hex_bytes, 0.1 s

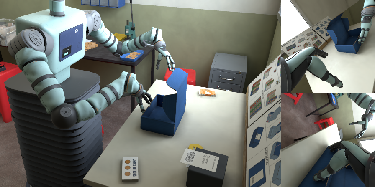R 39 639 1064, 40 91 -12, 27 0 96, 81, tips 13 -10 103, 18 89 104, 3 90 105. L 132 551 1317, -4 94 -33, -65 23 72, 81, tips 13 10 103, 18 -90 104, 3 -90 105. Base. Camera 1462, 1 47 88, 100 -2 0

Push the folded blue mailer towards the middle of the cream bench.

7867F483D80080080001D80080080080080080080080080080080080080080080000A800800800800800800800800800800800800
